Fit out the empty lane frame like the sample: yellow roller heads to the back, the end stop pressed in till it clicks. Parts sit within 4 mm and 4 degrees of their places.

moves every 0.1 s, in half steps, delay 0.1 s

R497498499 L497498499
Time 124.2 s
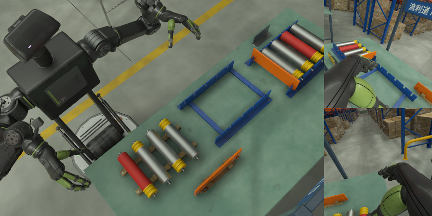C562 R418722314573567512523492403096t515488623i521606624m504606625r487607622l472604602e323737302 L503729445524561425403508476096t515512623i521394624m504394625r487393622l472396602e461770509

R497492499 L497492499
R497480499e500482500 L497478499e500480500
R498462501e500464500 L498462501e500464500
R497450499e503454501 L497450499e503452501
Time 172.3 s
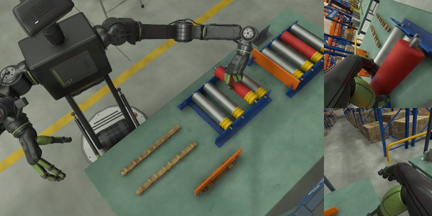C562 R407706317574567494500492400096t515488623i521606624m504606625r487607622l472604602e311721328 L559784425520590460576512564043t518481625i525424625m508424625r490457556l478458551e501755479

L501522504
L499530501t502450477
L496532501
L496530501
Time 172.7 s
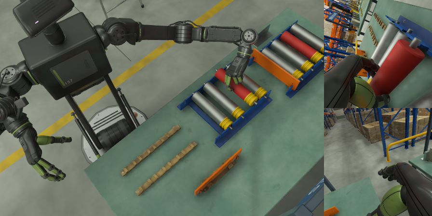C562 R407706317574567494500492400096t515488623i521606624m504606625r487607622l472604602e311721328 L560790426520589458577513563043t518481625i525424625m508424625r490457556l478458551e501756478

L496526501
L496526501t502461486i497520495m498520494
L496516501t500486497i499507499m499507498
L496506501t500501500i500499500m501499500
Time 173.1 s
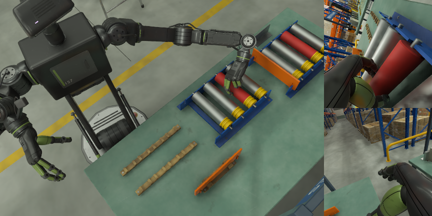C562 R407706317574567494500492400096t515488623i521606624m504606625r487607622l472604602e311721328 L560798426520589458576512563043t517482625i525423625m507424625r490457556l478458551e500759477

Lt500503500i501497500m501497500
Lt499504500i500495500m501495500
Lt499509500i500492500m500491500r500501504l500502504
Lt498506500i499496500m499496500r500501503l500501503
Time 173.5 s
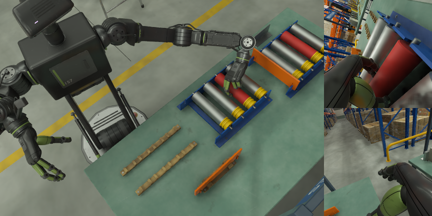C562 R407706317574567494500492400096t515488623i521606624m504606625r487607622l472604602e312721328 L560798426520588458577512563050t517485625i525420626m508420625r490457556l478458551e500759477

Lt499502500i499501500m499501500r500502507l501502506
Lt499499500r500501504l501501503
Lm499502500
L497492500t499499500r500500502l500500502
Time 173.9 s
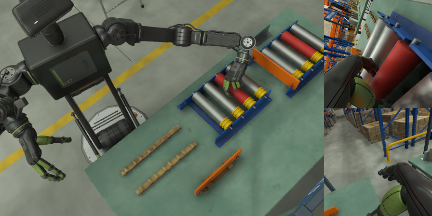C562 R407706317574567494500492400096t515488623i521606624m504606625r487607622l472604602e312721328 L560799426520589458577512563056t516489625i524418626m507418625r490459562l478461556e500759477

L497484500l501501502
L497466500r500500502l501500502
L497446503r500500502l501500502
L494428494501498499500t500497500i500502500m500502500
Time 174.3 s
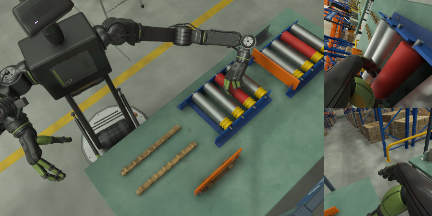C562 R407706317574567494500492400096t515488623i521606624m504606625r487607622l472604602e312721328 L560794426520589458577512563055t515488625i524418626m506418625r490459564l479461558e501757478

L489416480503494500500t501487498i499507499m500507498r500500499l500500499
L481424455504484501500t500499500i500501500m500502500r500500501l500500501
L474442428507472504500t501485498i499508499m500508499r500500499l500500499
L467466406510460507500t500500501i500503501m500503501r500500501l500500501
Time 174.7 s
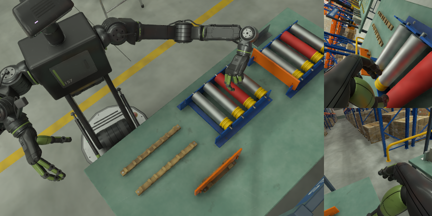C562 R407706317574567494500492400096t515488623i521606624m504606625r487607622l472604602e312721328 L558780421522589461573511568043t515480624i523423625m506423624r490459565l479461559e501755478

L465480399510452510500t501488498i500506499m500505499r500500499l500500499
L464490395511448511500t499502500i501502500m500502500r500500501l500500501
L465494396510446513500t500492498i500505499m500504499r500501500l501500499
L467496398507444513500t499502501i500503501m500503501r500500501l501500501
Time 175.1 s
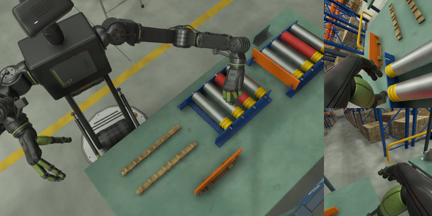C562 R407706317574567494500492400096t515488623i521606624m504606625r487607622l472604602e312721328 L552775400526594477546509588031t516473623i524428625m506428624r490459565l478461559e501759474

L468498397507444513500t500492499i499504500m500503500r500500499l501500499
L468496397506444514500t502481494i499510497m500510497r500500497l500499498
L468496397504446516500t500497500i500503500m500502500r500500501l500499500
L468496397501446516500t501489496i500508498m500508498r500500499l500500499
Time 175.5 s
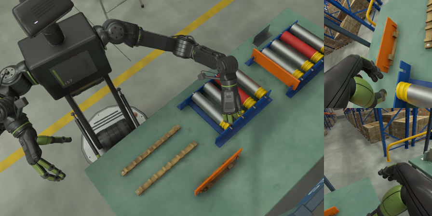C562 R407706317574567494500492400096t515488623i521606624m504606625r487607622l472604602e312721328 L546775378522597493506506600017t516466622i523434624m506433624r490460564l479461558e501761460

L470494398501444516500t499513504i501496502m500497502r500500502l500500502
L470494401498444516500
L470496401498446516500
L470502401497450514500
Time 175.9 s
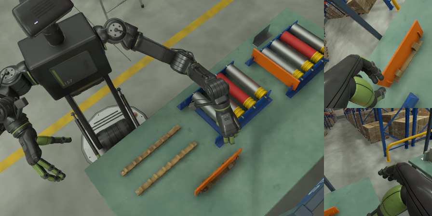C562 R407706317574567494500492400096t515488623i521606624m504606625r487607622l472604602e312721328 L539775356511599501466503594019t516469623i524435625m506435625r490460565l478461559e498761439

L470504404496458513500
L474512416497468508500
L479522433497480503500
L486526457499490501500
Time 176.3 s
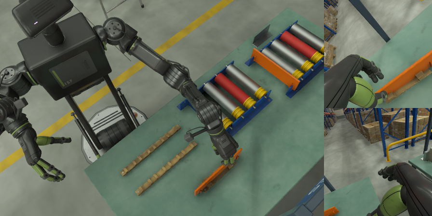C562 R407706317574567494500492400096t515488623i521606624m504606625r487607622l472604602e312721328 L533777336501600501439500579025t515473624i524433626m506433625r490460566l478461560e491757419

L493522482
L496516496
hold
hold
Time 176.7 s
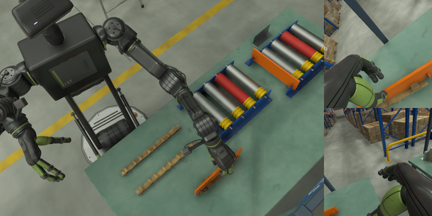C562 R407706317574567494500492400096t515488623i521606624m504606625r487607622l472604602e312721328 L531782329500600501435500576025t515473624i524433626m506433625r490460566l478461560e488757414

L500498503
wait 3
L501498504
L503498506
hold
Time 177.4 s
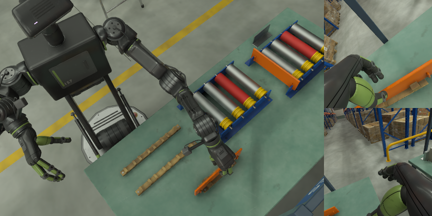C562 R407706317574567494500492400096t515488623i521606624m504606625r487607622l472604602e312721328 L531782329500600500435500576025t515473624i524433626m506433625r490460566l478461560e488757415

hold
L499498501
hold
L500510503497500500500
L501524504
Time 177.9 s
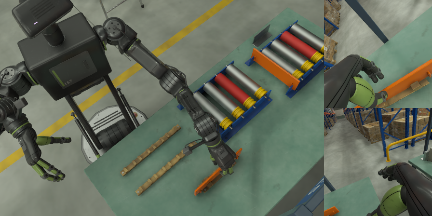C562 R407706317574567494500492400096t515488623i521606624m504606625r487607622l472604602e312721328 L532782329500600500435500576025t515473624i524433626m506433625r490460566l478461560e488757415

L501540504
L500548503t500496500i500504500m500503500
L499550501i500502500m500501500
L499542501t500497500i500503500m500502500
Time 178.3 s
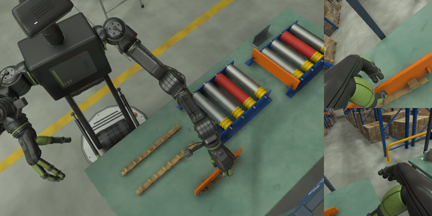C562 R407706317574567494500492400096t515488623i521606624m504606625r487607622l472604602e312721328 L532793330500600500435500576021t515471624i524436626m506435625r490460566l478461560e487762417

L499526501t500495500i500506500m500504500
L497514503
L497506503t500496500i500506500m500505500
Lt500496500i500506500m500505500
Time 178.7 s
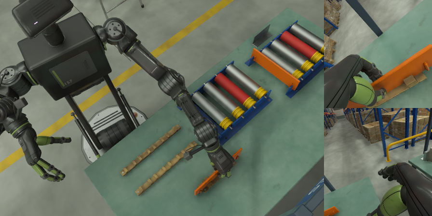C562 R407706317574567494500492400096t515488623i521606624m504606625r487607622l472604602e312721328 L532798330500600499435501576012t516467624i524441626m506438625r490460566l478461560e486763417

Lt499496500i500506500m500505500
Lt499495500i500507499m500505500
Lt499500500i499501499m500505500
Lt500500499m500505500
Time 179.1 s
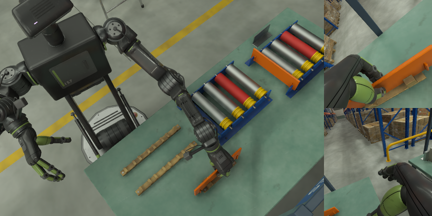C562 R407706317574567494500492400096t515488623i521606624m504606625r487607622l472604602e312721328 L532798330500600499435501576005t515465625i525445626m506444625r490460566l478461560e486763417

Lt500494499i499504499m500501500
Lt501489497i499507498m500502498r500500499l501500499
Lt501485496i499508498m500504497r500500497l501500497
L500498503t501486495i498509497m500506496
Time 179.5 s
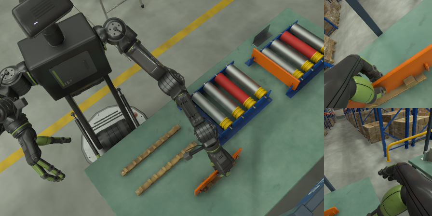C562 R407706317574567494500492400096t515488623i521606624m504606625r487607622l472604602e312721328 L532798330500600499435501576004t515464625i524445626m506445626r490460565l479461559e486763417

Lr500500497l501500497
L499488501r500500497l501500498
L497476503m499505498l500500498
L499452501r500500497l500500498
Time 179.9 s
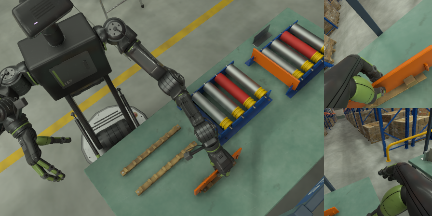C562 R407706317574567494500492400096t515488623i521606624m504606625r487607622l472604602e312721328 L532797330500600500435500576003t515464625i525446626m507445625r490460561l479460556e486763417

L499432504
L496412516499510501500r500499497l500499498
L491404534500524500500
L488420559500546500500
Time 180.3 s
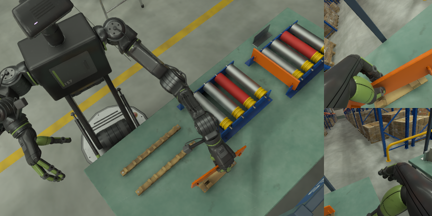C562 R407706317574567494500492400096t515488623i521606624m504606625r487607622l472604602e312721328 L531780333500600499441501581003t515464625i524446626m506444626r490459558l478460553e490758418

L484444580500564500500m499506496r500499498l500499498
L482470593501572501500
L482484596501574501500
L479494596501576501500t502487496r499498499
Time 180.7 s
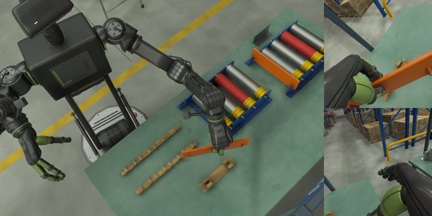C562 R407706317574567494500492400096t515488623i521606624m504606625r487607622l472604602e312721328 L528772351500600499487501599003t514464625i524446626m506444625r490459556l478459551e497760433

L479498596501576501500
L479500596501576501500
L478500597500576500500
L479504596500574500500e519484557
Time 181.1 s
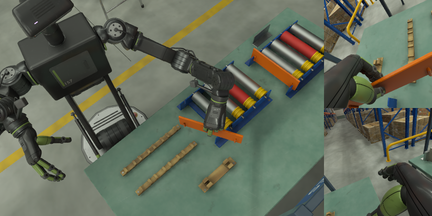C562 R407706317574567494500492400096t515488623i521606624m504606625r487607622l472604602e312721328 L523772371500600499542500591003t514464625i524446626m506444625r490457556l478459551e500760445

L479508593501570501500e524470567
L482518585503554503500e521468572
L484526569501536501500e511482565
L488528545501520501500e501496544
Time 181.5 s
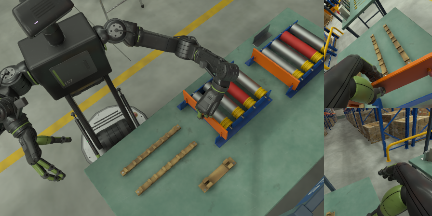C562 R407706317574567494500492400096t515488623i521606624m504606625r487607622l472604602e312721328 L520775388500600500574500567003t514464625i524446626m506444625r490457556l478459551e504755460

L493522521
L496512507
hold
hold
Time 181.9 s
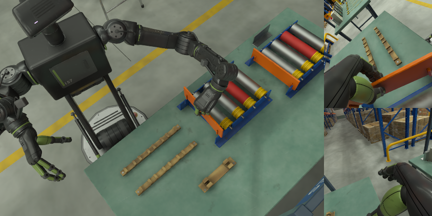C562 R407706317574567494500492400096t515488623i521606624m504606625r487607622l472604602e312721328 L519779391500600500576500565003t514464625i524446626m506444625r490457556l478459551e504755463

hold
hold
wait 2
L496496499
hold
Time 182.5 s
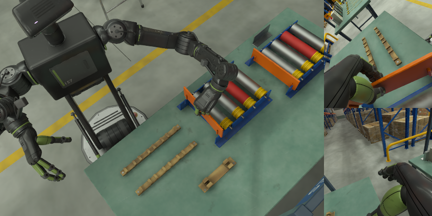C562 R407706317574567494500492400096t515488623i521606624m504606625r487607622l472604602e312721328 L519779391500600500576500565003t514464625i524446626m506444625r490457556l478459551e504755463

L496496501
hold
hold
L499502501500492503500
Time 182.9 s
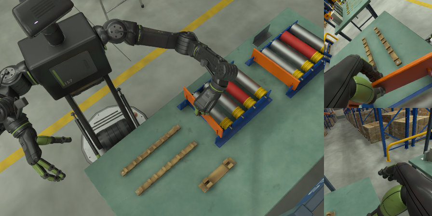C562 R407706317574567494500492400096t515488623i521606624m504606625r487607622l472604602e312721328 L519779391500600500576500565003t514464625i524446626m506444625r490457556l478459551e504755463

L501508501500482506500
L501512501500484506500
L499514501
L497516500
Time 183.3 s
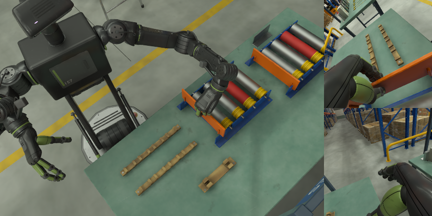C562 R407706317574567494500492400096t515488623i521606624m504606625r487607622l472604602e312721328 L519782391496600500570503572003t514464625i524446626m506444625r490457556l478459551e503756465

L497516500
L497514500
L496510501t503487496m500506498
L497504503
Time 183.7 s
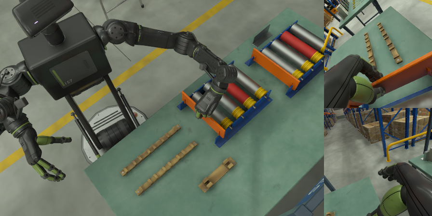C562 R407706317574567494500492400096t515488623i521606624m504606625r487607622l472604602e312721328 L519786391496600500570503572003t514464625i524446626m506444625r490457556l478459551e502758466

hold
L499496501
hold
Lt503484495i497509497m500507496
